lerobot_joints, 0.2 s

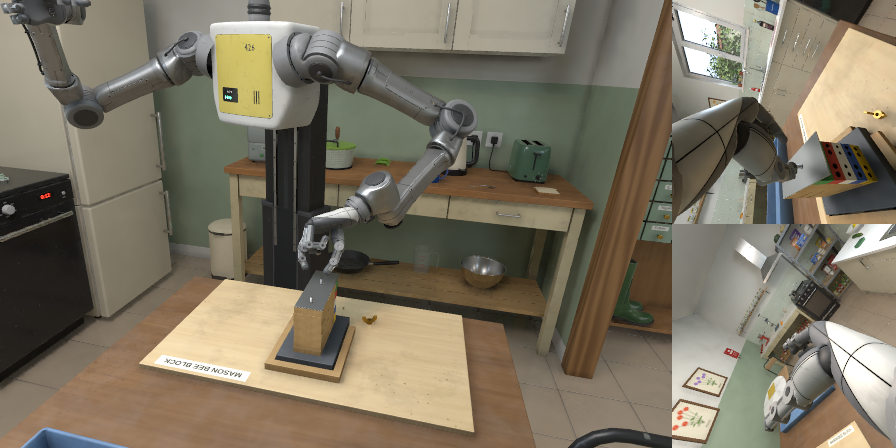R joints 43 44 -1 119 -106 61 -80, 555 -80 1475, 5 100 -3, 98 -5 -18, 104, tips 9 -10 133, 25 112 135, 7 113 135, -11 113 131. L joints -45 56 -5 115 -51 10 43, 333 425 959, 60 20 -78, -50 85 -17, 20, tips 14 -24 133, 17 -73 134, 7 -47 77, -11 -44 69. Torso joints 903. Camera 1005 912 1370, -78 -51 -35, -56 83 4
{"right_j1.pos": 42.8, "right_j2.pos": 43.7, "right_j3.pos": -0.8, "right_j4.pos": 119.3, "right_j5.pos": -106.2, "right_j6.pos": 61.0, "right_j7.pos": -79.8, "right_grip.pos": 100, "right_thumb_x.pos": 8.8, "right_thumb_y.pos": -9.9, "right_thumb_z.pos": 133.1, "right_index_x.pos": 24.9, "right_index_y.pos": 112.2, "right_index_z.pos": 134.9, "right_middle_x.pos": 6.5, "right_middle_y.pos": 112.7, "right_middle_z.pos": 135.3, "right_ring_x.pos": -11.4, "right_ring_y.pos": 113.1, "right_ring_z.pos": 131.4, "left_j1.pos": -45.2, "left_j2.pos": 55.9, "left_j3.pos": -5.2, "left_j4.pos": 115.5, "left_j5.pos": -50.7, "left_j6.pos": 10.0, "left_j7.pos": 42.8, "left_grip.pos": 19, "left_thumb_x.pos": 14.2, "left_thumb_y.pos": -23.8, "left_thumb_z.pos": 133.4, "left_index_x.pos": 17.2, "left_index_y.pos": -73.2, "left_index_z.pos": 133.9, "left_middle_x.pos": 6.9, "left_middle_y.pos": -47.0, "left_middle_z.pos": 77.4, "left_ring_x.pos": -10.6, "left_ring_y.pos": -43.6, "left_ring_z.pos": 68.6, "t1.pos": 903.2}

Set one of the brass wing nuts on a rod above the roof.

{"right_j1.pos": 42.9, "right_j2.pos": 43.6, "right_j3.pos": -0.9, "right_j4.pos": 119.1, "right_j5.pos": -106.3, "right_j6.pos": 60.9, "right_j7.pos": -79.9, "right_grip.pos": 100, "right_thumb_x.pos": 8.8, "right_thumb_y.pos": -9.9, "right_thumb_z.pos": 133.1, "right_index_x.pos": 24.9, "right_index_y.pos": 112.2, "right_index_z.pos": 134.9, "right_middle_x.pos": 6.5, "right_middle_y.pos": 112.7, "right_middle_z.pos": 135.4, "right_ring_x.pos": -11.4, "right_ring_y.pos": 113.0, "right_ring_z.pos": 131.4, "left_j1.pos": -49.0, "left_j2.pos": 54.8, "left_j3.pos": -9.5, "left_j4.pos": 123.2, "left_j5.pos": -49.9, "left_j6.pos": -1.6, "left_j7.pos": 48.2, "left_grip.pos": 29, "left_thumb_x.pos": 13.2, "left_thumb_y.pos": -19.8, "left_thumb_z.pos": 134.4, "left_index_x.pos": 15.9, "left_index_y.pos": -81.7, "left_index_z.pos": 135.7, "left_middle_x.pos": 6.9, "left_middle_y.pos": -47.3, "left_middle_z.pos": 79.9, "left_ring_x.pos": -10.6, "left_ring_y.pos": -43.3, "left_ring_z.pos": 71.0, "t1.pos": 903.4}
